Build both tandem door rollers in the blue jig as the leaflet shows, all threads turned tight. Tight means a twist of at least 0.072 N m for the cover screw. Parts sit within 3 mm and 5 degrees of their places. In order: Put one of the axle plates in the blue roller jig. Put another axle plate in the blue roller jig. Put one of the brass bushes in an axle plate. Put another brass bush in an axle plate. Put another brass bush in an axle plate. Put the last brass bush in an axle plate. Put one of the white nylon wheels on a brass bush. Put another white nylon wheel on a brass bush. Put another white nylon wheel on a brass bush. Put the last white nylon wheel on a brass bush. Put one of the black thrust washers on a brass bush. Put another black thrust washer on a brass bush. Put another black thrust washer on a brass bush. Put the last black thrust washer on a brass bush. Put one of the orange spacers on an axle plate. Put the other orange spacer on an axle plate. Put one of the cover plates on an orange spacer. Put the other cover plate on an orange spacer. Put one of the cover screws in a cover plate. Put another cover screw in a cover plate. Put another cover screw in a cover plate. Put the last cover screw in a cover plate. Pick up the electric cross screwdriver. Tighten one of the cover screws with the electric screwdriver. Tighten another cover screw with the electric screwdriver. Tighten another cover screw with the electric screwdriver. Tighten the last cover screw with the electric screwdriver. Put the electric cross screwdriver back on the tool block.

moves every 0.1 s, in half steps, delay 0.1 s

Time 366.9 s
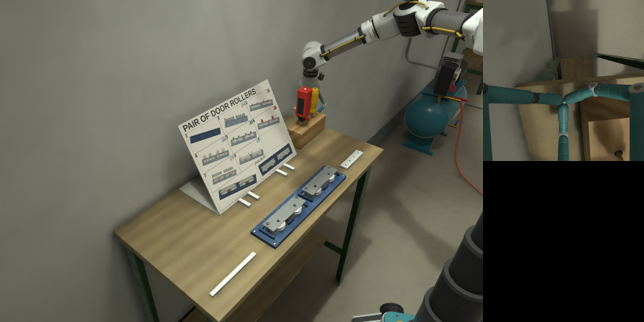C537 R567698591500600500523500403004t500492667i507504668m493504667e635581544

R568446536500502500500
R593462526500506500500e574482519
R610470506500514500500e605478517
R625478474498520500500
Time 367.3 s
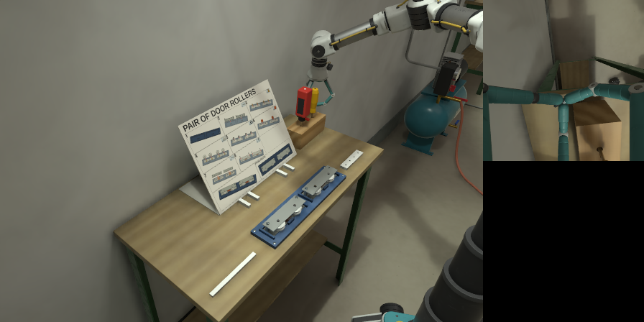C537 R577690596500600500522500402004t500492667i507504668m493504667e645577547

R627482446498528500500
R617486416494540499500
R600486393490552499500
R571488373482566499500
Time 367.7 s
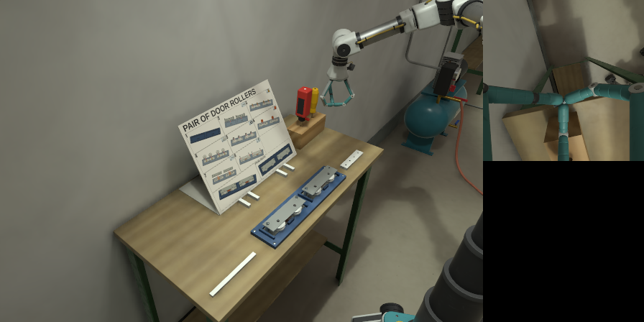C537 R596687588500600499506499400004t500492667i507504668m493504667e667574549

R542488361478574501500
R517490353472580500500
R499490350470584500500
R488494349466582499500
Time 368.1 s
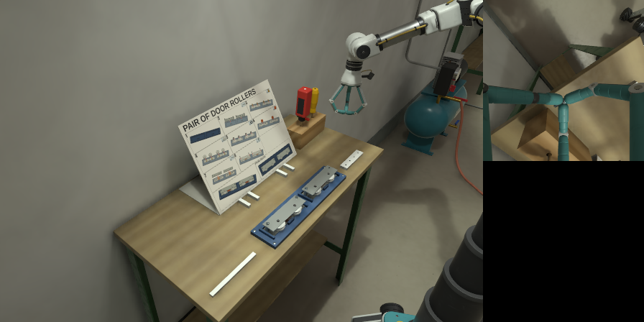C537 R602686567497599489468488406004t500492667i507504668m493504667e683575546

R477496349462580499500e519504493
R469498350458574496500t500501500i496498497m503500499e504506499
R459500351454568495500
R450502353450560495500
